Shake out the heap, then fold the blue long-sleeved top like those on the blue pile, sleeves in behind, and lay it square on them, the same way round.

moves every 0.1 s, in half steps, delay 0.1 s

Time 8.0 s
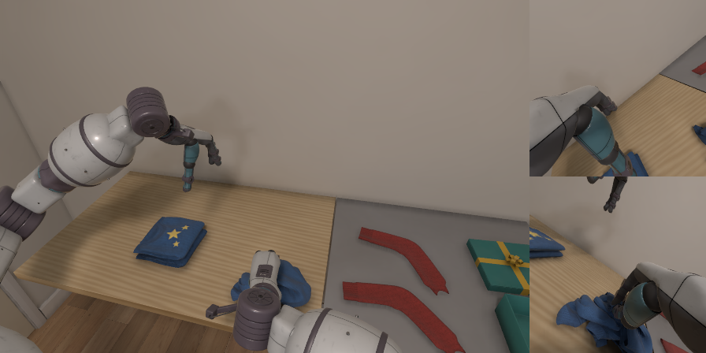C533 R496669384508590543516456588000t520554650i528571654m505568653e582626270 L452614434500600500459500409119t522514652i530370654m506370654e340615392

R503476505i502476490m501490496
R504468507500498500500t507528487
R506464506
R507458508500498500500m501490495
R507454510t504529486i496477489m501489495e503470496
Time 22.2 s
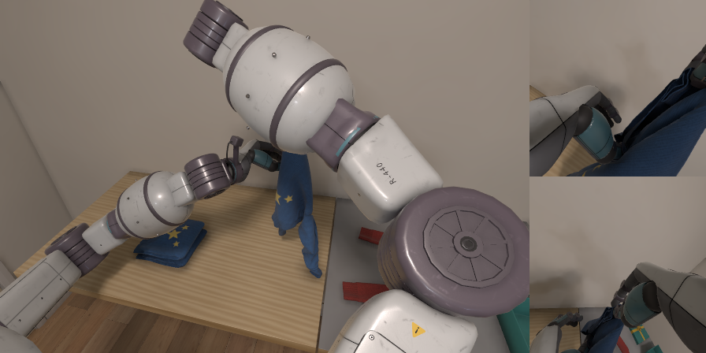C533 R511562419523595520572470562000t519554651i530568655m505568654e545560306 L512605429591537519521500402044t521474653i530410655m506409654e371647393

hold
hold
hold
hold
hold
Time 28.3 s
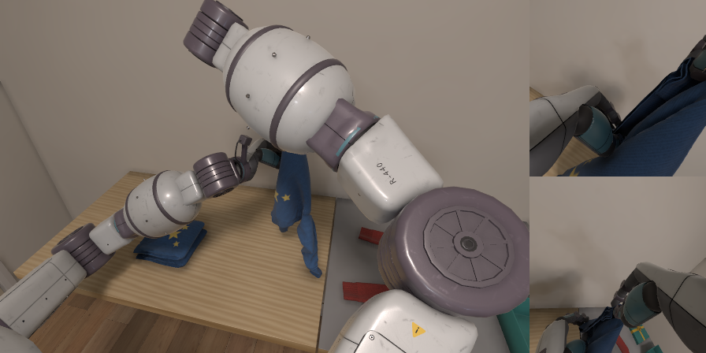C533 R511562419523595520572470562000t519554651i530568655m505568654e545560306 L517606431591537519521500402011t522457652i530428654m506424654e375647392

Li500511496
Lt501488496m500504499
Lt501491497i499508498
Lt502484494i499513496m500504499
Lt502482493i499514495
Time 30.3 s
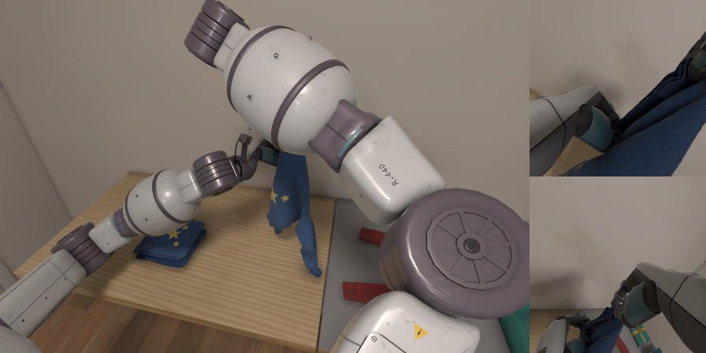C533 R511562420523595521570469564000t519554651i530568655m505568654e545560306 L516605432590539519520502402000t521448651i529431654m506434652e375646393

R508492502504484500500 L493486508507502510500
R507492505506484499500 L490484510508502511500e486470508
R509490504505484497500 L485482510507504512500
R509490504504484498500 L483480511508504514500
R509490504504484500500 L483480511510504515500
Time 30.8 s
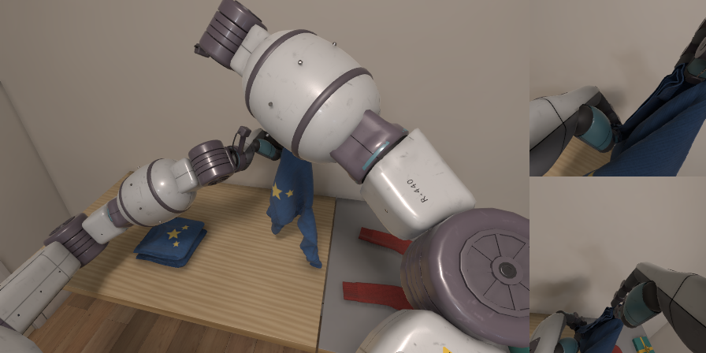C533 R514559421521593529559464573000t519554651i530568655m505568654e551563302 L513601434586547519517510402000t520448651i528431654m505435652e372640394

R512492505504484500500 L481478510511504517500
R512492505505484497500 L478476510511504517500
R509490504505484497500 L474474512511504517500
R509490504504484500500 L472470511511504517500
R509490504504484500500 L469468510512504518500e477456503
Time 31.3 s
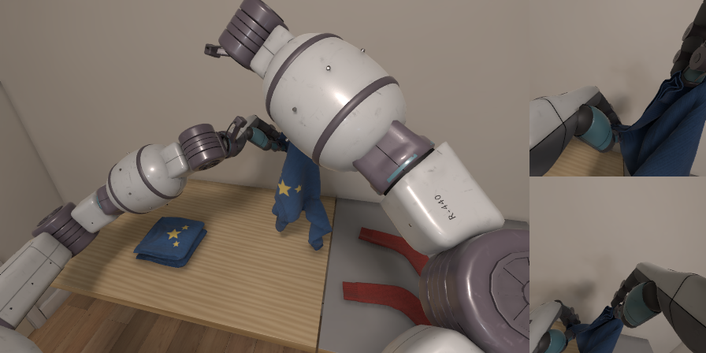C533 R516557423518592535547460579000t519554651i530568654m505568654e555566298 L507595437579557522511522403000t520448651i528431654m505435652e368631396

R510490506505484497500 L469466510512504518500e474454503
R510490506505484497500 L466464509512506518500e473456501
R510492506504482500500 L465460510513506520500
R509492504504482500500 L464456508513506520500
R509492504504484498500 L466456505513504520500
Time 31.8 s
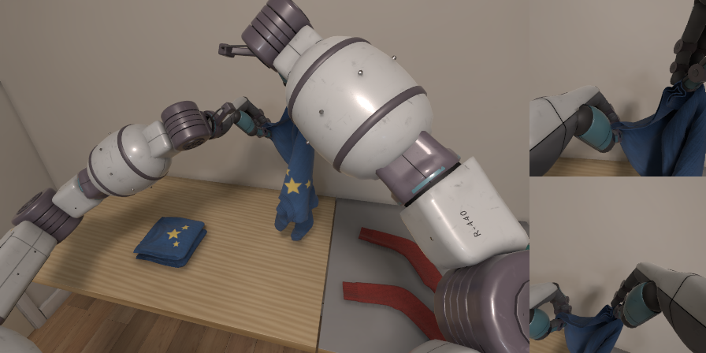C533 R518555425513590541534457584000t519554651i530568654m505568654e560569295 L498586440569568526501535406000t520448651i528431654m505434652e361620396

R509492504505484497500 L467454502513504520500
R506492503506484499500 L469452501513506520500e482452496
R508494502504484500500 L472450499513506520500e484450495
R508492502504484498500 L472450499512504518500e488454495
R508494502505484497500 L475452500512504518500e493458495
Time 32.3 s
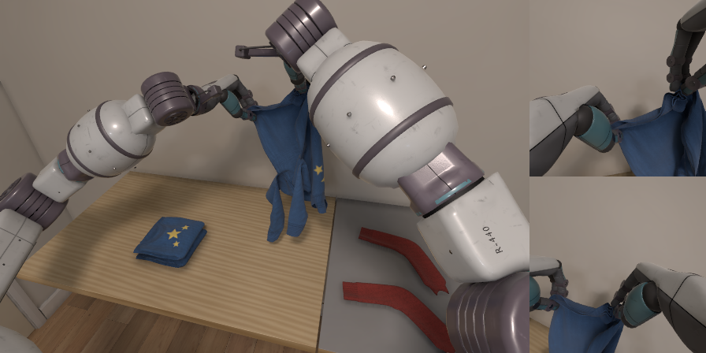C533 R520553426508588546520453586000t519554651i530568654m505568654e563573292 L489574441556576532489546412000t520448651i528431654m505434652e356608395

R506496503506484499500 L478456498512504518500e497460495
R504498503504484500500 L483458493512504518500e494460494
R504498500504484498500 L485460494512506518500
R504498500505484497500 L484462495512506518500
R503496501506484499500 L485464494511504517500
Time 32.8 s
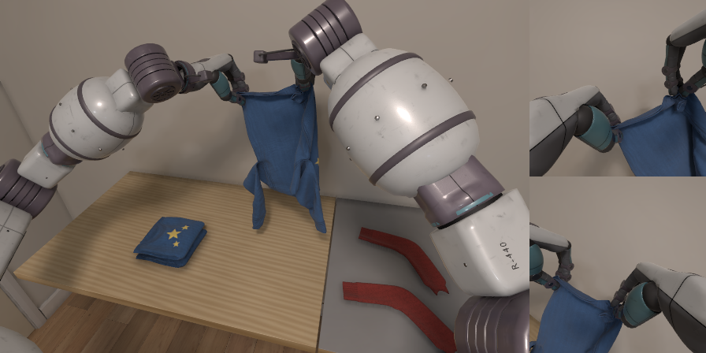C533 R521551427503586551506449586000t519554651i530568654m505568654e566578291 L483562440544581539477553418000t520448651i528431654m505434652e355597394

L489470492510504515500
R502500499500496500500 L492474493510504515500
R500500500 L490476494509502513500
L490480494508502511500
L493482495508504511500
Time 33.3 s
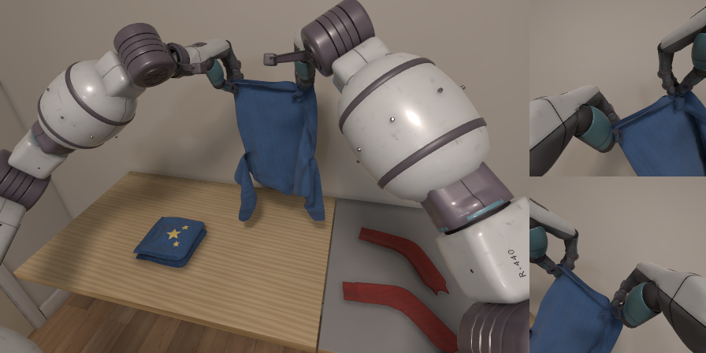C533 R522551427500585553501447585000t519554651i530568654m505568654e567580290 L480555439534582546467556424000t520448651i528431654m505434652e355590392

L494484497508502511500
L495486498506502511500
L496488497504502507500
L496492497
hold
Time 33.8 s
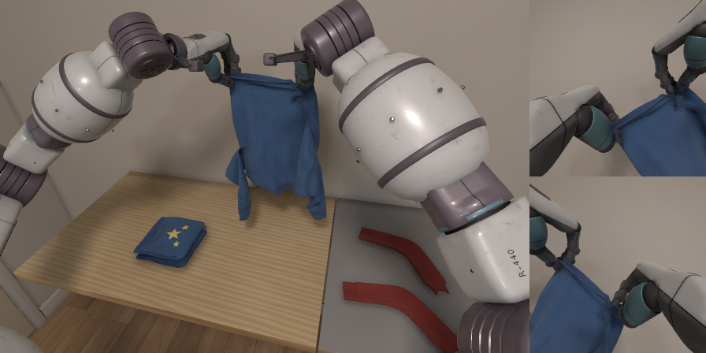C533 R522551427500585553501447585000t519554651i530568654m505568655e567580290 L478551438528582550460557428000t520448651i528431654m505434652e355586391

hold
hold
L500500500
L500500500501500502500
hold
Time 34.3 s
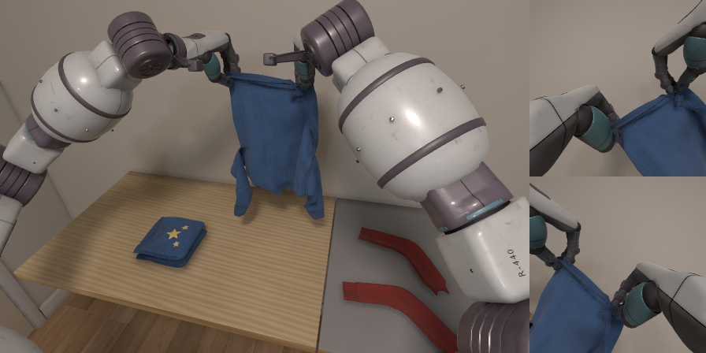C533 R522551427500585553501447585000t519554651i530568654m505568655e567580290 L478551438528582550460557428000t520448651i528431654m505434652e355586391

hold
hold
hold
hold
hold
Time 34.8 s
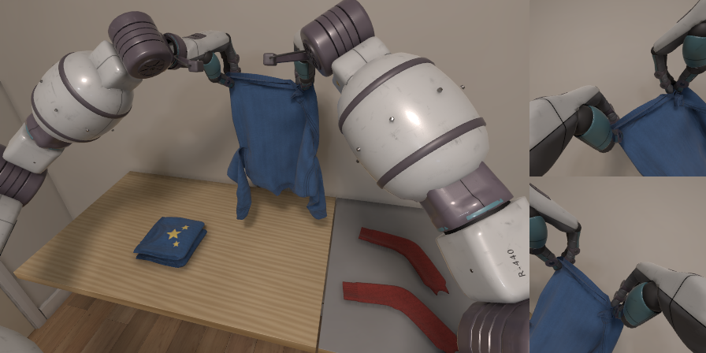C533 R522551427500585553501447585000t519554651i530568654m505568655e567580290 L478551438528582550460557428000t520448651i528431654m505434652e356586391

hold
hold
hold
hold
hold
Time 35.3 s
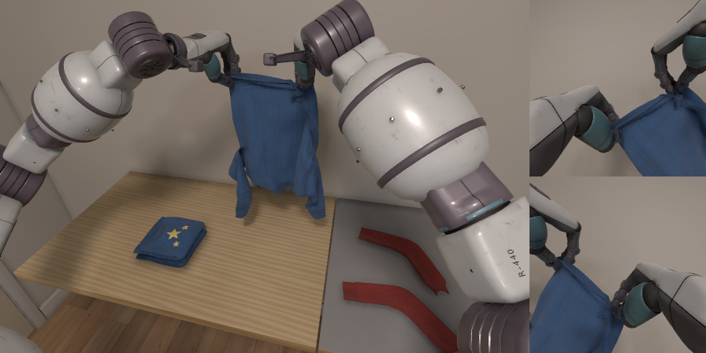C533 R522551427500585553501447585000t519554651i530568654m505568655e567580290 L478551438528582550460557428000t520448651i528431654m505434652e356586391

hold
hold
R505442513 L503442514e516464491
R509382529 L506382528e543430483
R507344535 L507344535e564410475
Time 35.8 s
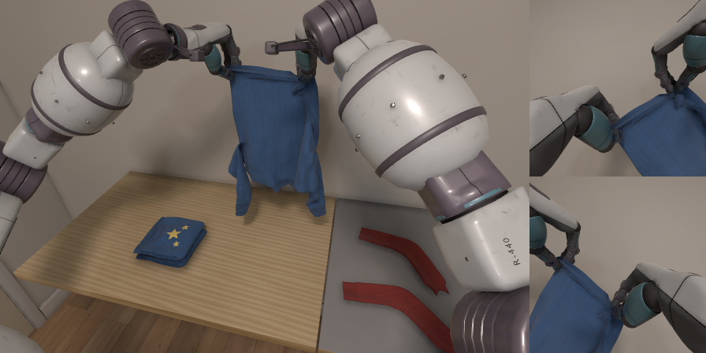C533 R523543429499585552501448585000t519554651i530568654m505568655e565578292 L479543441528582550460557428000t520448651i528431654m505434652e357583391

R508352536 L507350537e568414470
R506404524 L504402525
R504478507 L501476506
R499562482 L497560481
R494624460 L491620459e432572526
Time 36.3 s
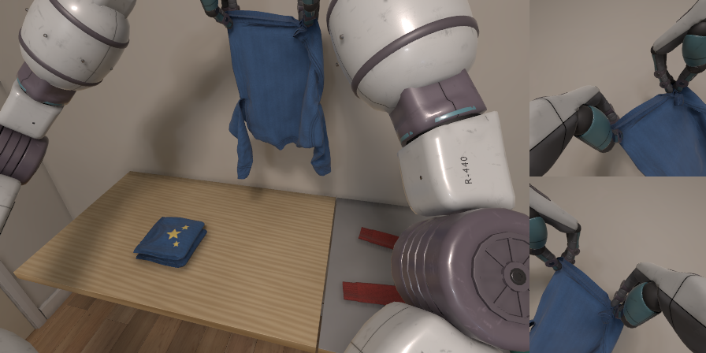C533 R523520434499585552501448585000t519554651i530568654m505568655e549561302 L480521445528582550460557428000t520448651i528431654m505434652e370566385

R489652447 L487648448e422582524
R486642444 L485640447e433578518
R488588461 L487586464e462546509
R496522489 L494518489
R505440522 L504438520
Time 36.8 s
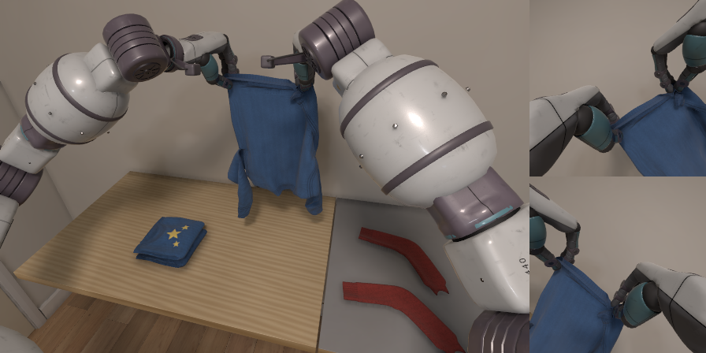C533 R521551423500585553501447585000t519554651i530568654m505568655e569580287 L477551434528581551460558429000t520448651i528431654m505434652e354585391

R511380546 L511380546e556434486
R513352554 L514350556e569416476
R513360550 L512354551e571416471
R509412529 L506406528e545444478
R503480505 L501474506
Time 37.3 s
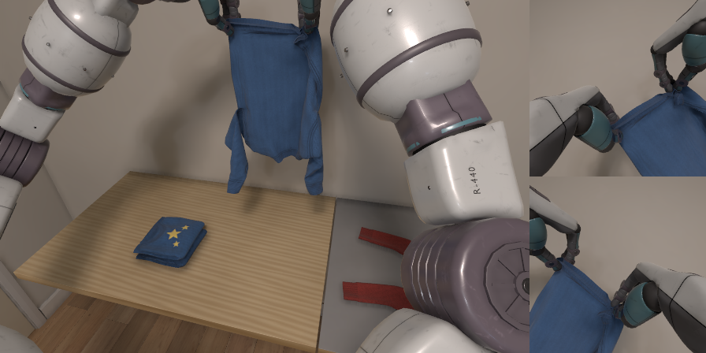C533 R524520435499586552500448586000t519554651i530568654m505568655e552563301 L480520446527583549459556428000t520448651i528431654m505434652e368569386

R498560480 L497558481
R494622460 L491620459
R490654448 L487650450e423586526
R487644446 L486640449e429572516
R488588461 L487584464
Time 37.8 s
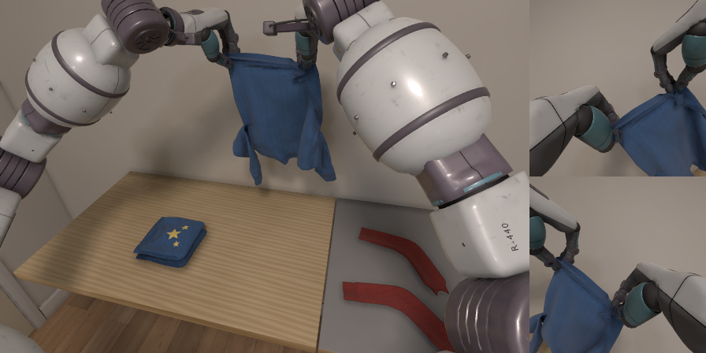C533 R522544427500585553501447585000t519554651i530568654m505568655e563574293 L478544438528582551460558429000t520448651i528431654m505434652e359579390

R494530485
R501494506 L501490506
R505486518 L505484518
R505488518 L506488519
R505496513 L503494514
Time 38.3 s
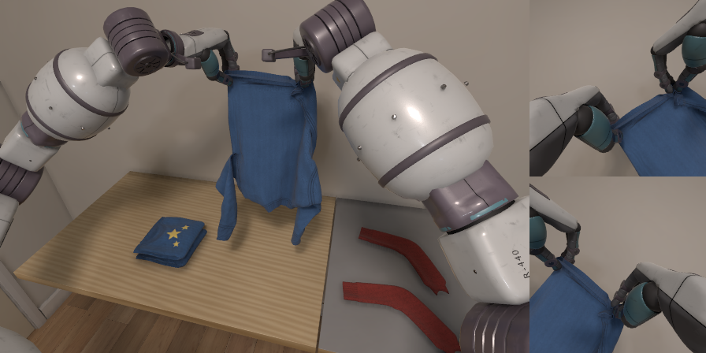C533 R521549426500585553501447585000t519554651i530568654m505568655e567579289 L478549437528582550460557428000t520448651i528431654m505434652e355584391

L501496506
R500500500
hold
hold
L498500501
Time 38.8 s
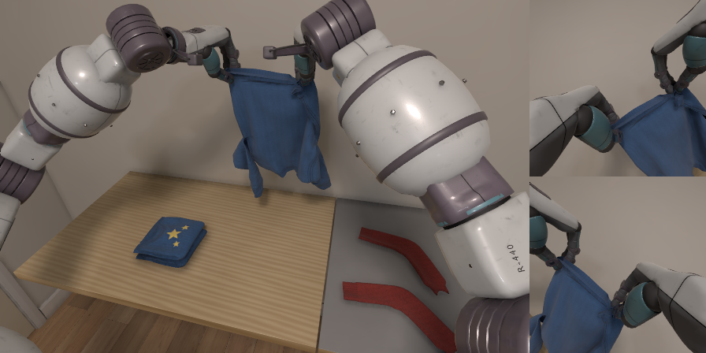C533 R522549427500585553501447585000t519554651i530568654m505568655e566579291 L478549438528582550460557428000t520448651i528431654m505434652e356584391

hold
hold
hold
hold
hold
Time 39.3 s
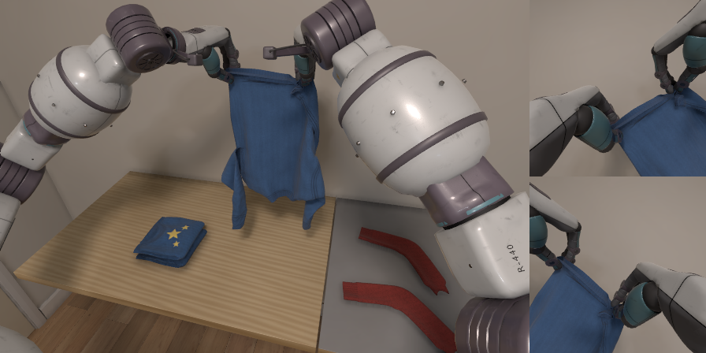C533 R522549427500585553501447585000t519554651i530568654m505568655e567579291 L478549438528582550460557428000t520448651i528431654m505434652e356584391

hold
hold
hold
hold
hold
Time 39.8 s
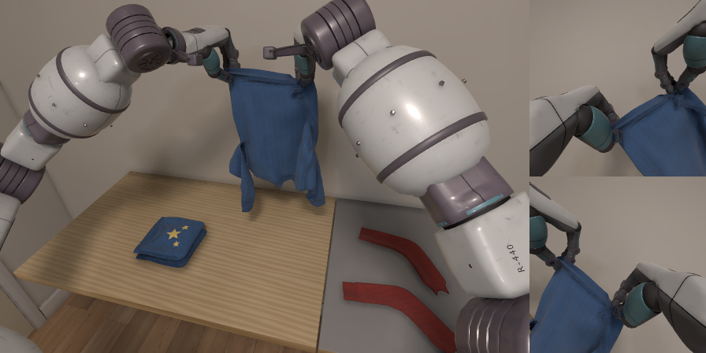C533 R522549427500585553501447585000t519554651i530568654m505568655e567579290 L478549438528582550460557428000t520448651i528431654m505434652e356584391

hold
hold
hold
hold
hold
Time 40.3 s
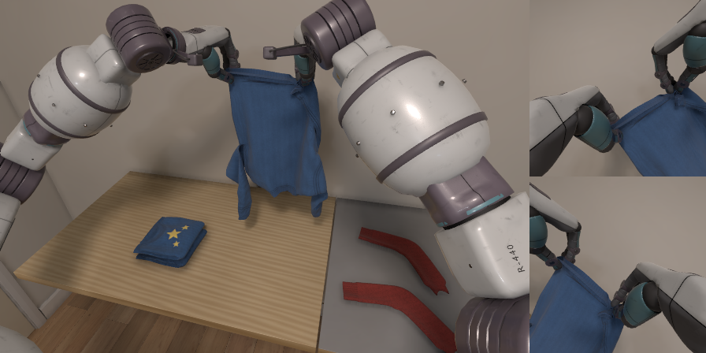C533 R522549427500585553501447585000t519554651i530568654m505568655e567579290 L478549438528582550460557428000t520448651i528431654m505434652e356584391

hold
hold
hold
hold
hold
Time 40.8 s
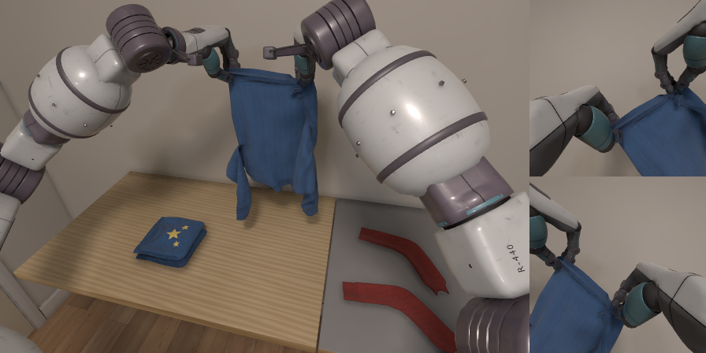C533 R522549427500585553501447585000t519554651i530568654m505568655e567579290 L478549438528582550460557428000t520448651i528431654m505434652e356584391

hold
hold
hold
hold
hold
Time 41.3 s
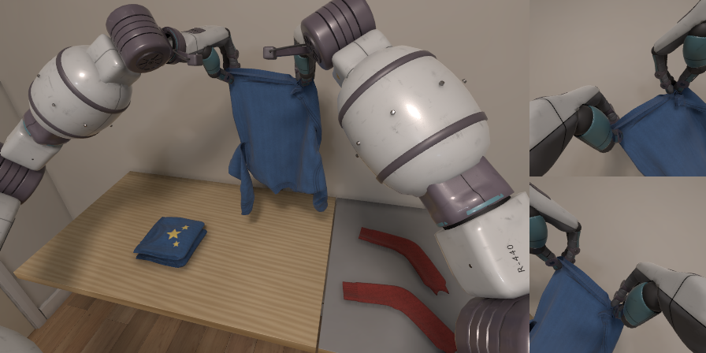C533 R522549427500585553501447585000t519554651i530568654m505568655e567579290 L478549438528582550460557428000t520448651i528431654m505434652e356584391

hold
hold
hold
hold
hold
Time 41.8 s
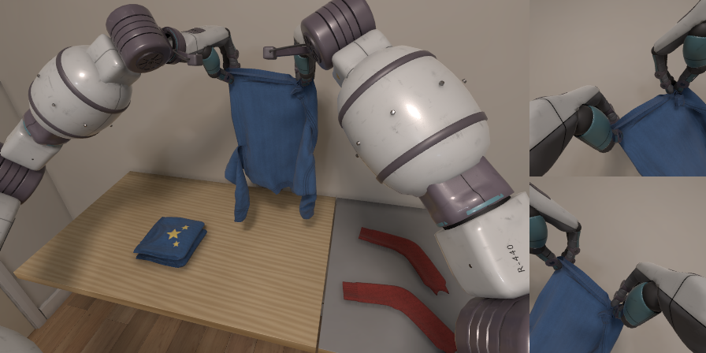C533 R522549427500585553501447585000t519554651i530568654m505568655e567579290 L478549438528582550460557428000t520448651i528431654m505434652e356584391

hold
hold
hold
hold
hold
